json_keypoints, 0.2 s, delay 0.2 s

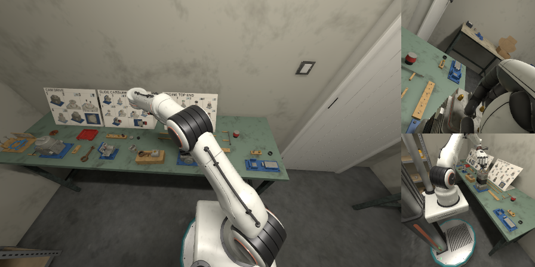R 531 291 1044, -4 -25 -97, -16 -95 25, 0, tips 24 52 155, 26 78 157, 10 64 89, -15 62 79, -31 60 72. Base. Head 3 49. Camera 19 163 1634, 65 3 -76, 5 -100 0
{"arm": {"points": [536.0, 321.2, 1159.9, 532.9, 300.8, 1041.2, 529.7, 281.7, 1046.3], "thumb": [23.8, 51.7, 154.9], "index": [26.2, 77.5, 157.3], "middle": [9.5, 64.1, 88.6], "ring": [-14.6, 61.5, 79.4], "little": [-31.1, 59.7, 72.1]}, "base": [0.0, 0.0, 0.000], "head": [0.053, 0.862]}

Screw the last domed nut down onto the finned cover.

{"arm": {"points": [530.2, 305.7, 1162.6, 529.6, 304.2, 1041.9, 534.1, 277.5, 1045.2], "thumb": [23.7, 45.9, 155.1], "index": [25.0, 85.4, 157.4], "middle": [9.5, 63.1, 96.7], "ring": [-14.5, 61.5, 84.5], "little": [-31.1, 58.7, 74.1]}}
